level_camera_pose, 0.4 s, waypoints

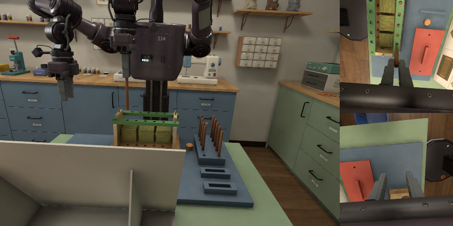R -353 195 693, 0 100 0, 2 0 100, 36. L -137 103 664, 0 100 1, -2 1 -100, 9. Base. Camera 409, 2 33 94, 100 -5 0
R412549423500600500502500600036 L466526416500600501498501400009 B500500500

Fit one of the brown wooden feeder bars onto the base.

R412549423500600500501500600036 L465547416500600500498500400000
